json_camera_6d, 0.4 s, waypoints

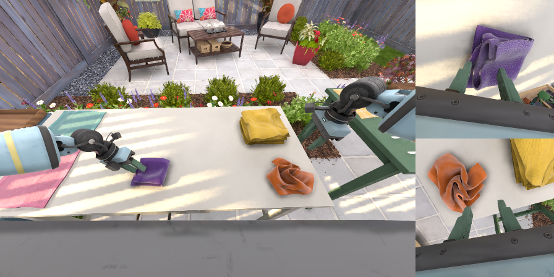R 382 8 531, -9 61 79, 5 -79 62, 46. L -291 127 587, 42 59 69, 90 -21 -38, 46. Base. Head 0 52. Camera 1361, 0 -62 -78
{"right": {"position": [0.382, 0.008, 0.531], "rotation": [-0.995, -0.092, -0.041, 0.047, -0.785, 0.618], "gripper": 0.046}, "left": {"position": [-0.291, 0.127, 0.587], "rotation": [0.077, -0.780, 0.621, 0.902, -0.211, -0.377], "gripper": 0.046}, "base": [0.000, 0.000, 0.000], "head": [-0.001, 0.899]}

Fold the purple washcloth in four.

{"right": {"position": [0.382, 0.008, 0.531], "rotation": [-0.995, -0.092, -0.041, 0.047, -0.785, 0.618], "gripper": 0.046}, "left": {"position": [-0.289, 0.135, 0.588], "rotation": [0.050, -0.782, 0.621, 0.988, -0.051, -0.144], "gripper": 0.046}, "base": [0.000, 0.000, 0.000], "head": [0.001, 0.898]}
